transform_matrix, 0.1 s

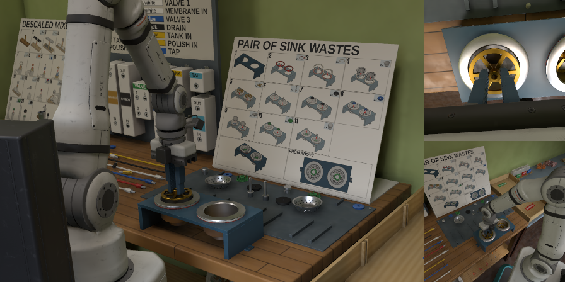R 410 -56 100, 1 0 -100, -40 -92 0, 17. Camera -828 -525 618, 92 27 -29, 27 -96 -5
matrix: 0.917 -0.398 0.006 0.410 -0.398 -0.917 -0.001 -0.056 0.006 -0.001 -1.000 0.100; gripper: 0.017

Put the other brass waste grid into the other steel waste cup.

matrix: 0.917 -0.398 0.007 0.410 -0.398 -0.917 -0.001 -0.055 0.007 -0.001 -1.000 0.086; gripper: 0.012
